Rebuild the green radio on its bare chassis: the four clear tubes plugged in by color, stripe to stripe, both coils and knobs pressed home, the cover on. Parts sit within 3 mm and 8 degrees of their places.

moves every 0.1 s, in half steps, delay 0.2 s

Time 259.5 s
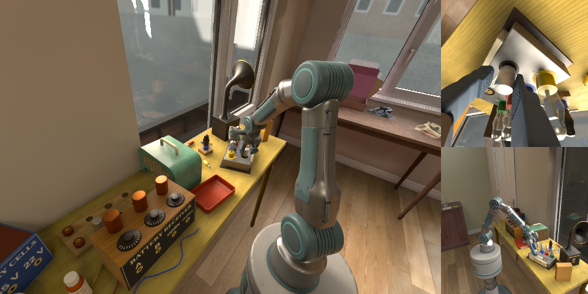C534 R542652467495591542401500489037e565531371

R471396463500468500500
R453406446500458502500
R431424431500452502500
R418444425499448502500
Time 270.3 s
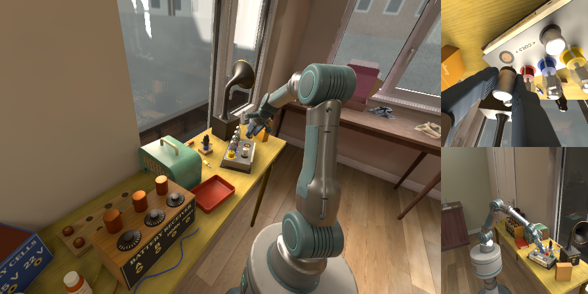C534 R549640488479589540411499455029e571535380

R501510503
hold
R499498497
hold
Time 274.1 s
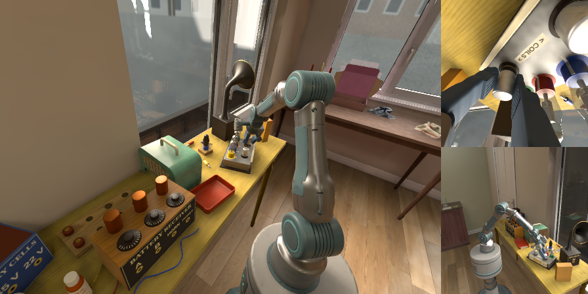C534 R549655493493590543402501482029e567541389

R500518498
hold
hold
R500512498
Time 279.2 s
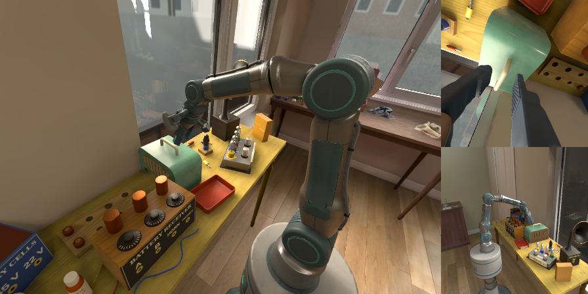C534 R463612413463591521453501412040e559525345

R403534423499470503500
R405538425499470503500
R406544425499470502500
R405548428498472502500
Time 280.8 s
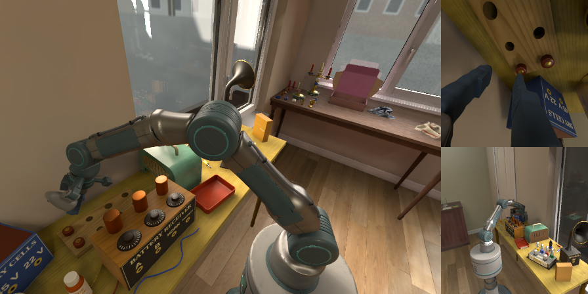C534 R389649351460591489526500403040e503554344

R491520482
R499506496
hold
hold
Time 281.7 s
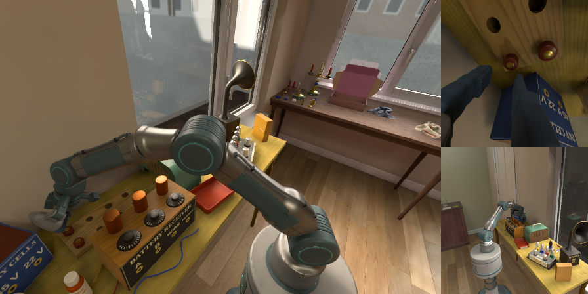C534 R383657343460591487530500405040e496561341

hold
hold
R506516495
R509536492499500502500
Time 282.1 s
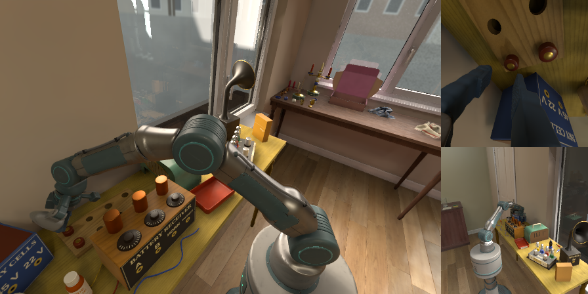C534 R383657343460591487530500405040e497561341

R508544494
R504534499
R503518505
R502506507
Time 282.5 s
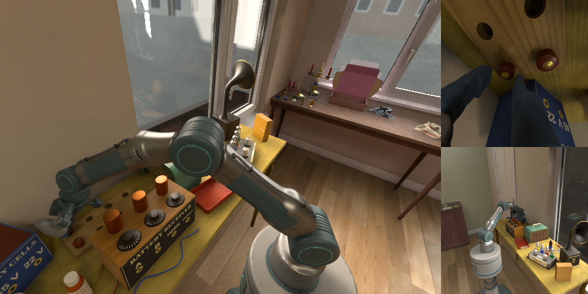C534 R384664342460591487530500405040e496562341

hold
hold
R502496501500500500460
hold
hold
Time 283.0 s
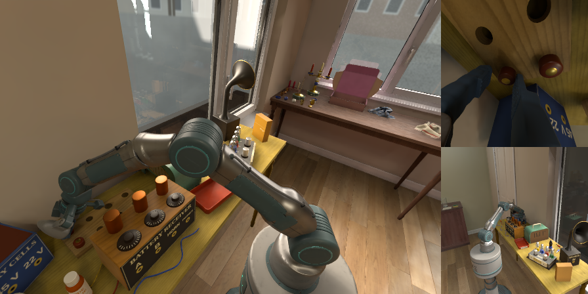C534 R384666343459590487530500405040e495563342

hold
hold
hold
hold
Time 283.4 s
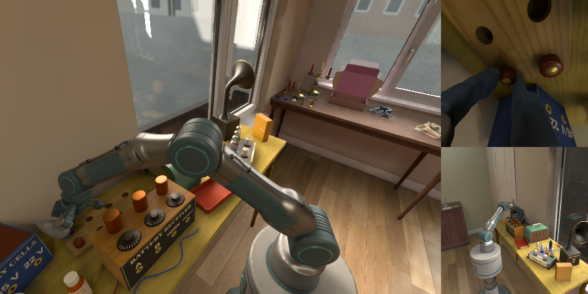C534 R384666343460591487530500405027e495563342

hold
R502470501
R508442502
R525414514
R546406527
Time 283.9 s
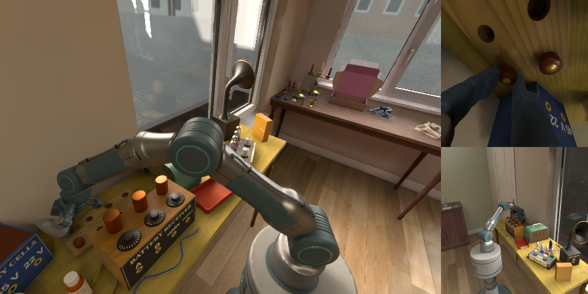C534 R383662343459590487530500405027e495563342

R566406542
R582416553500502500500
R592428561494512498500
R597438564487524494500
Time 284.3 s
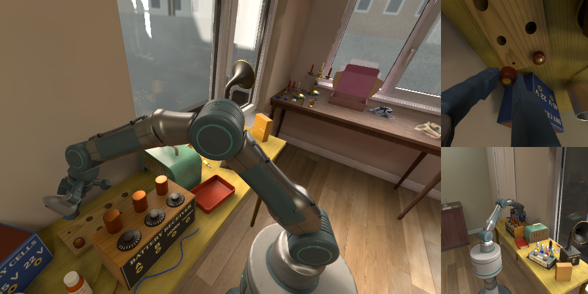C534 R394644349459590487530500405027e506551343

R600444566481534493500
R600448567477538492500
R601448567476542495500
R602452568475544494500
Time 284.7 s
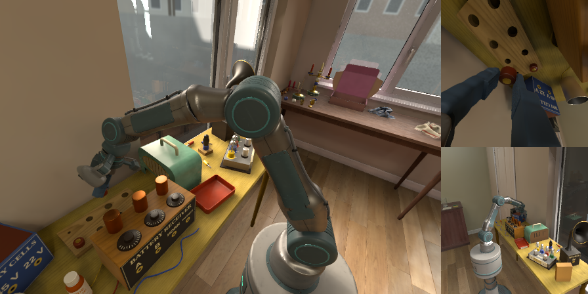C534 R413632363459590486512490401027e523539347

R605456567474548495500
R608464567473550495500
R610472566469552494500
R611480563468552494500
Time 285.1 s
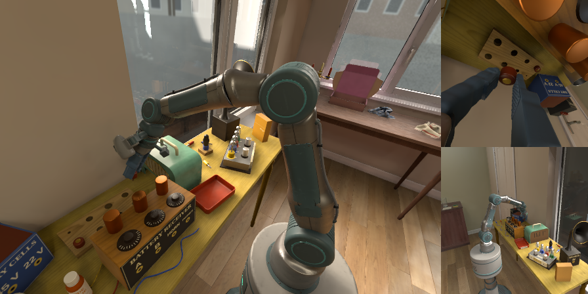C534 R434623377456588483480472406027e540530349

R612490561466556494500
R613496560464558494500
R616504556462558493500
R613512555461560494500
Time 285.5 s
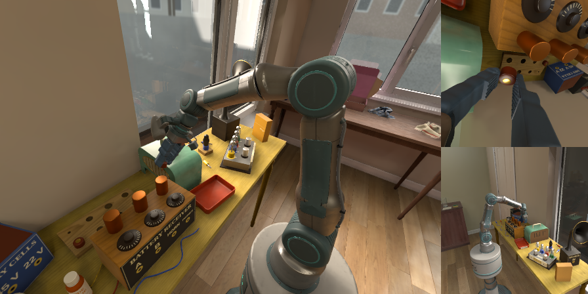C534 R457619390451585480447453430027e554526348

R610520551460560494500
R605522547460560496500
R603526545458558497500
R601530542458558499500
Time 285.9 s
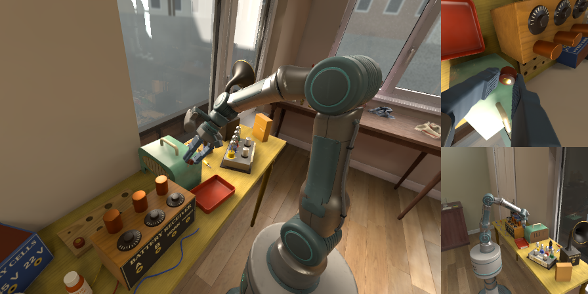C534 R479622402445581478424441473027e563524348

R598534540458558499500
R595536538457558499500
R592538537456558502500
R593540537456558504500
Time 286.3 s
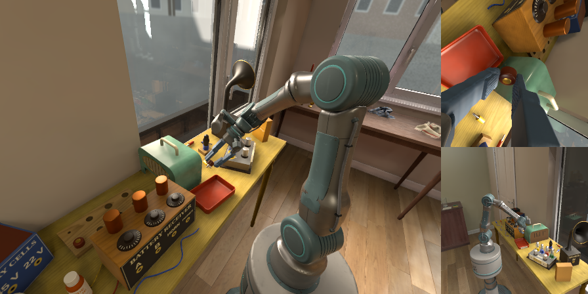C534 R500628411436574479423440524027e568525351

R593540537456556507500
R593540539456556507500
R593542540457556509500
R596544543457556512500
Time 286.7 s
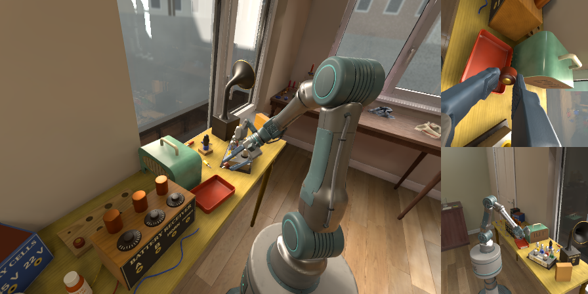C534 R518636419425565485445452568027e572526360

R600546546460556515500
R602548551461556517500
R603548554463554517500
R604550561466550518500
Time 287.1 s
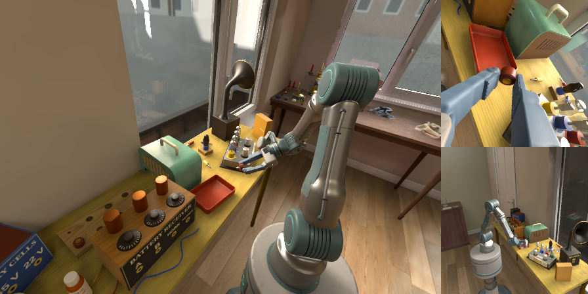C534 R538646428416554499482474595027e582532374

R600552568471546518500
R593552575478538516500
R572548582489524509500
R550544584496512503500
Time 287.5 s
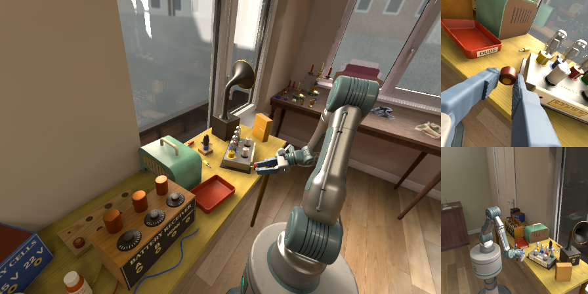C534 R559656442412544517517497598027e598542387

R523534575
R504524557502502500500
R496512532
hold
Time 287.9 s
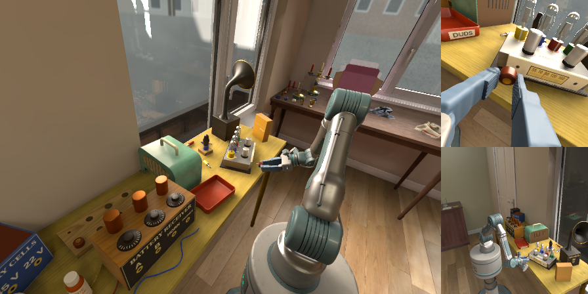C534 R568664458412542522524501597027e606554398

hold
hold
hold
hold
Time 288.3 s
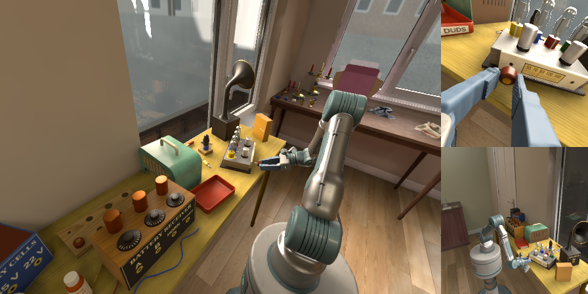C534 R567666460412542522525500597027e606556401

R499498496
hold
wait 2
R496498499
R492500500500502498500
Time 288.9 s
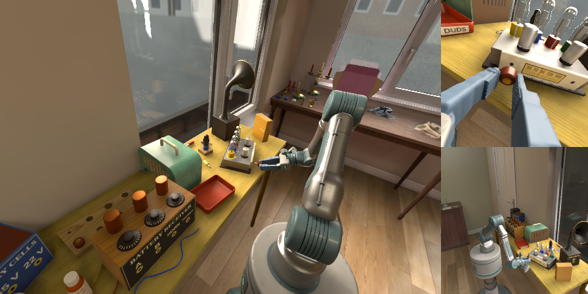C534 R567666460412542522525500597027e606556401

R490500500
R490500501
R488500501
R488500501
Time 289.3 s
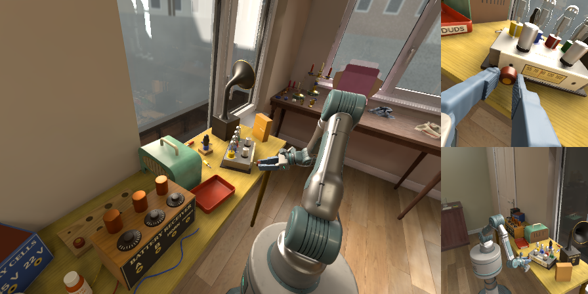C534 R565666461413543523526500597027e605556401

R487498499
R487496499500502500500
R488496501
R485498500
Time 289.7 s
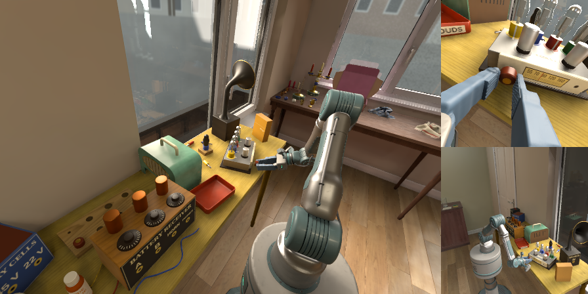C534 R563666461413543523526500597027e604556402

hold
hold
hold
R489498499
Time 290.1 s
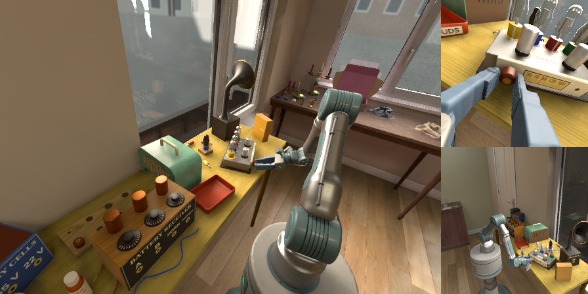C534 R561666462413543524527500596027e602555402

R484498502
R486498502
hold
R496498499
R498498499
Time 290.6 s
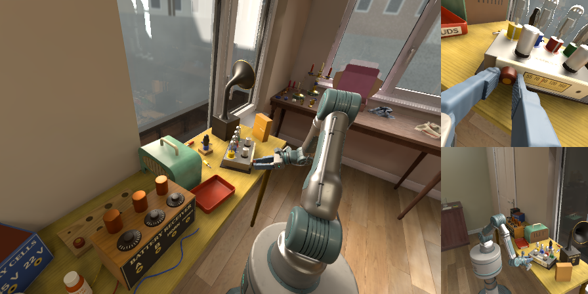C534 R560666462413543524526500596027e601556402

hold
hold
R499498498
R501498496
R503498495
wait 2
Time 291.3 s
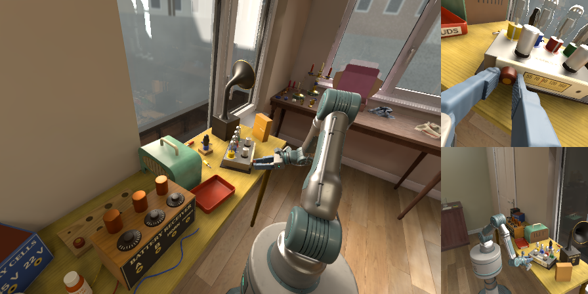C534 R560666462413543524527500596027e601556402

R501498498500500500500
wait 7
R501498498500500500510
R501498498500500500509
hold
hold
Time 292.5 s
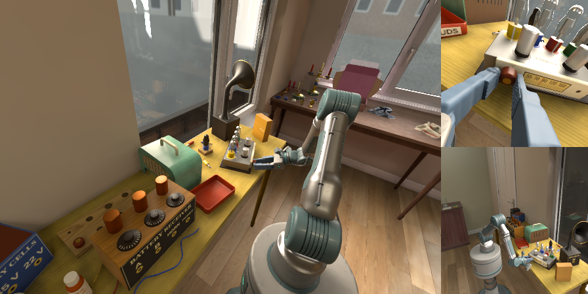C534 R560666462413543524527500596027e602556402

hold
R501496498
R508494498500498500500
R529488492500500500500
R544478478501502498500
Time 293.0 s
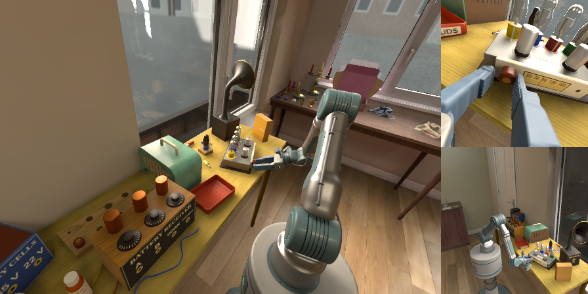C534 R560666462413543524527500596036e602556402

R534456449509498494500
R506438426515490487500
R462432417520476482500
R425436424525462481500
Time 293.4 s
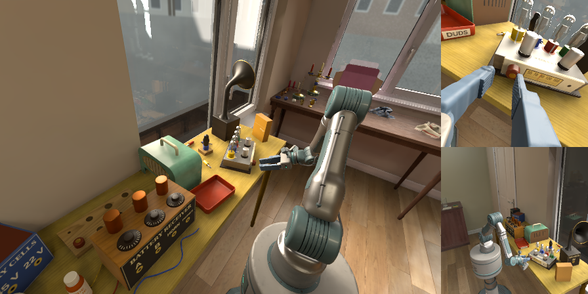C534 R567660456414545525526496597036e604551397

R402442432530452480500
R396446437533448479500
R397450441536444481500
R399452444536442483500
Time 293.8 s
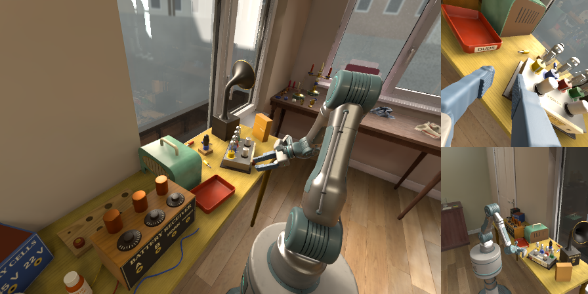C534 R552648441416553512498476597036e593537382

R404456448539440484500
R406456450540440486503
R409458453541442488500
R412460456539442491500
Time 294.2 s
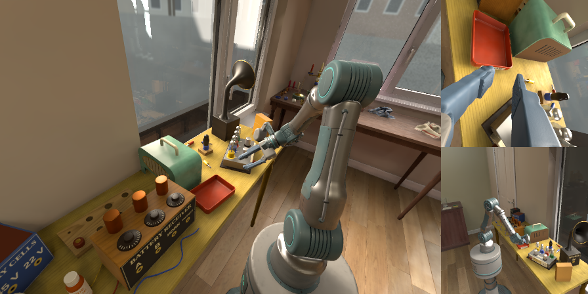C534 R532639430423563494456454578036e580530369

R413462456540442492500
R413462457539442495500
R413464455540440496500
R412468456538440497500
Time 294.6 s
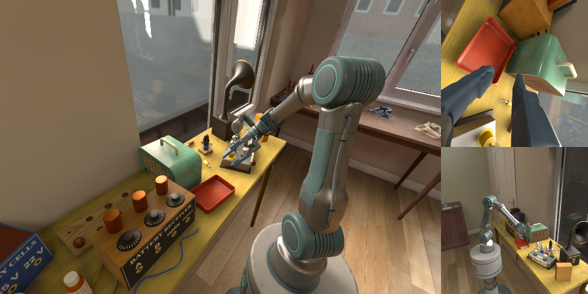C534 R513631421433572483428442538039e572526359

R412470455538440499500
R410472452537440501500
R408474450538440501500
R407478448536440501500
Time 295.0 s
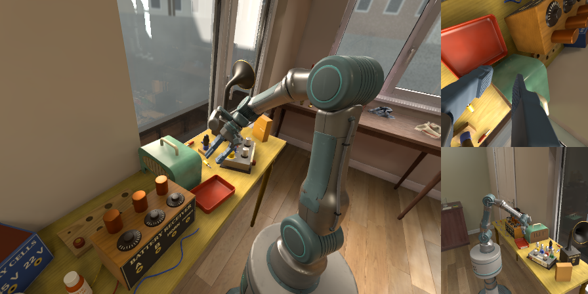C534 R494625412444580478421440487039e567525353

R404482448536440503500
R403486446534438505500
R401490442534438505500
R399496438533438505500
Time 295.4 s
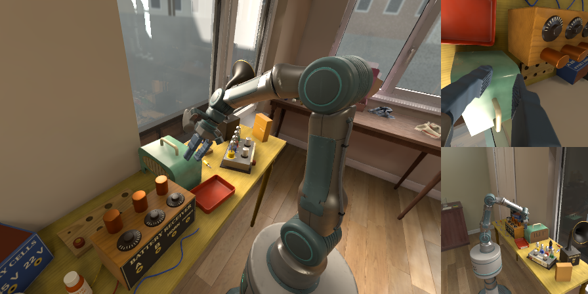C534 R475621402453586477437450440039e561525350

R395502434530438505500
R395510432530440505500
R398520430528442505500
R399526426527444505500
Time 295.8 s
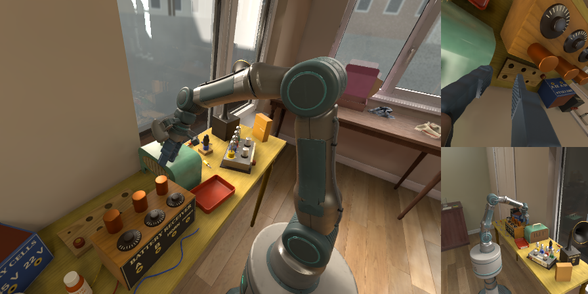C534 R453621389462590479473467410039e551527351

R400532426524444505500
R402536427524448504500
R407542426523450505500
R410544421520454505500
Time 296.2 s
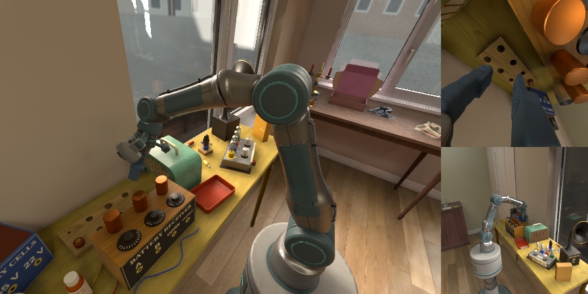C534 R432627374468593482513485402039e537532350

R415546418515462505500
R419552417510472503500
R430560413506486502500
R443566412501496503500
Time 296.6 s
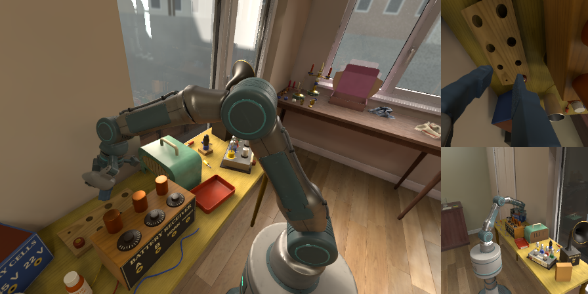C534 R413637357471595485542499409039e521540346

R457568414
R470564425
R480556444
R489544462
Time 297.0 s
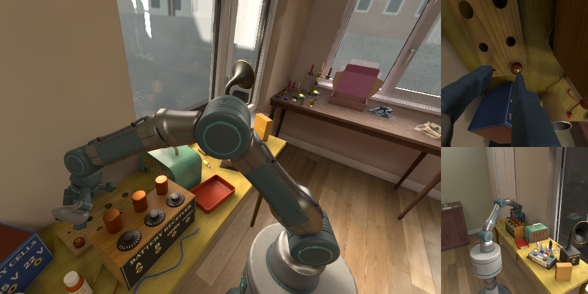C534 R402650339471595486546501411039e508548340

R496524482
hold
hold
hold
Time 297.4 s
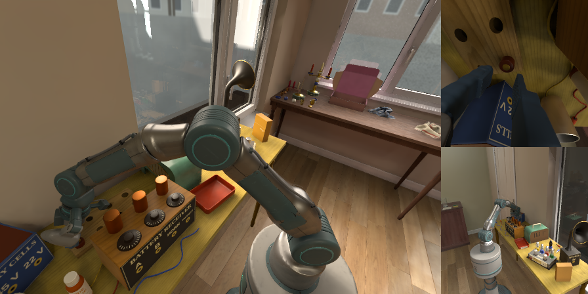C534 R399658332470594485546501411039e503553337

hold
hold
R504496502
hold
R504496502
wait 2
R503516504
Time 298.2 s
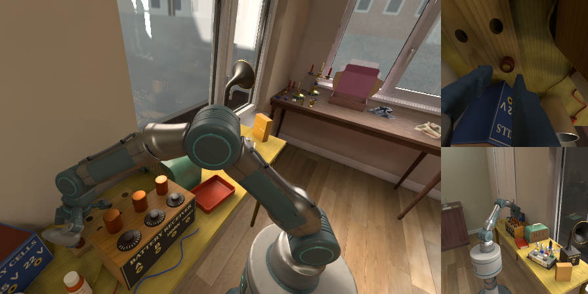C534 R399658332470594485546500411039e503553337

R500536504
R500542504499500497500
R500532504
R502516505
R502504505
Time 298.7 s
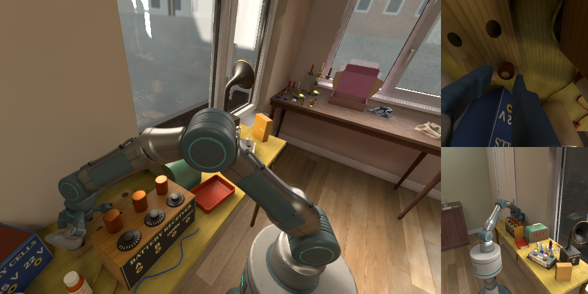C534 R399664333471595485546500411039e501555337

R500496504
hold
hold
R504496502500500500461
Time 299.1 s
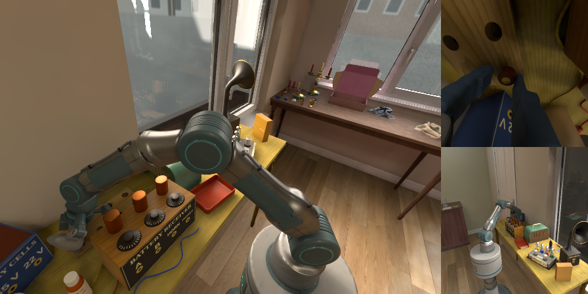C534 R399666334472595485546500411039e500557338

hold
hold
hold
hold
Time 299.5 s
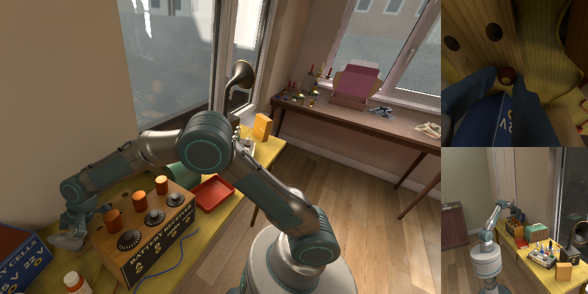C534 R399666334472595485546500411028e500557338

hold
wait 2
R502472501
R504446505
R512420524
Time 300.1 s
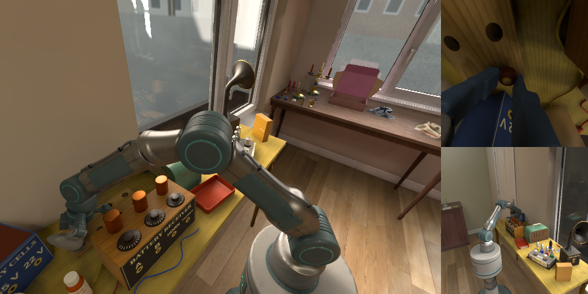C534 R399666334472595485546500411027e500557338

R524412546
R532406564
R539408572500502500500
R555418576496514500500
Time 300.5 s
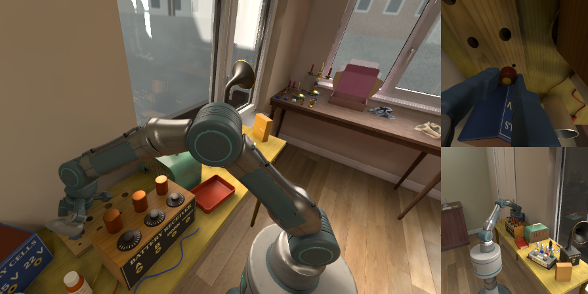C534 R401653338471595485546500411027e506551339

R570432578489526499500
R581444579484536497500
R585450577483540494500
R591456576481542493500
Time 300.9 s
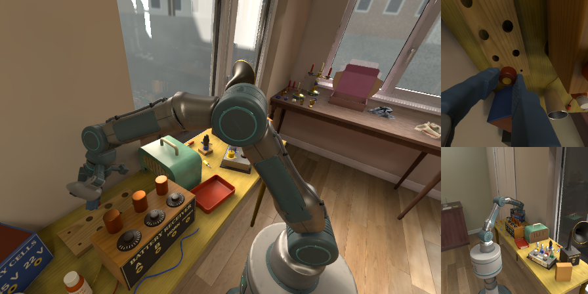C534 R411636354470594484537496407027e518541345

R594460574481544494500
R594464574478546494500
R593466573477548495500
R595470573476550496500
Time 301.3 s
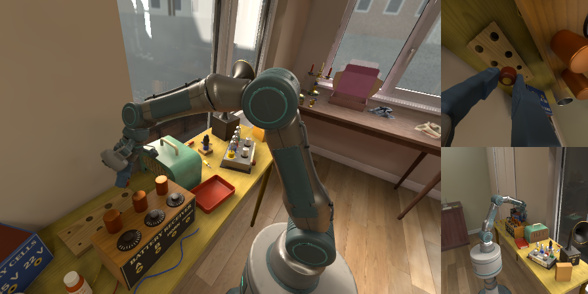C534 R429627370467592481508482402027e533533349

R597470571477552496500
R597472572475554496500
R595476571473554497500
R595482572473556498500
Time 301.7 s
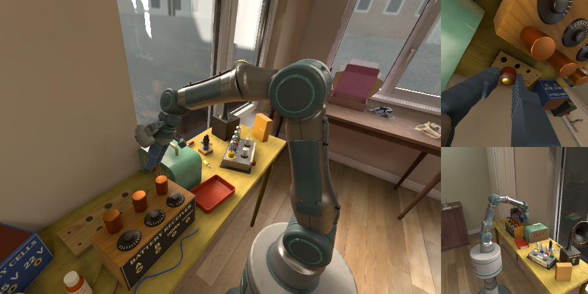C534 R448620386462590477474466410027e547528351

R598484573473556499500
R599488572469558500500
R599492572469558501500
R599498572468560502500
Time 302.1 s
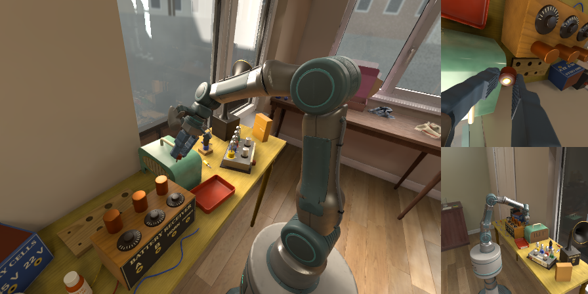C534 R468616401453585477442450436027e558526351

R598500570467560502500
R597506570466558503500
R598510569464558505500
R599516571463558507500
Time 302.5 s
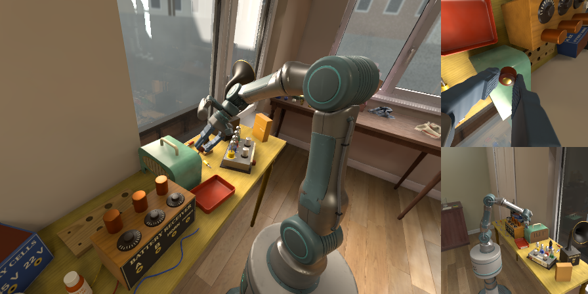C534 R488616417442579479424438478027e565525353

R598518571463556509500
R597524569464554511500
R598528567462554513500
R598532567462552514500
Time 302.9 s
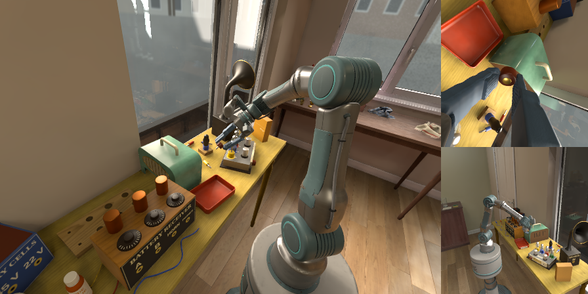C534 R508619432430570486429435526027e570526360

R597534568463550514500
R597538566465548515500
R596540565467546518500
R595542566470544519500
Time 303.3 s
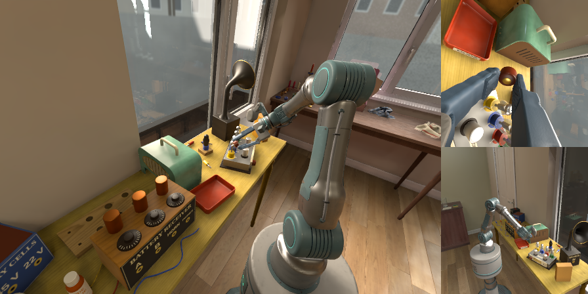C534 R528625446420560496453442566027e578531372

R593542567471540519500
R592544566474538520500
R590546569476536520500
R589550569481532519500
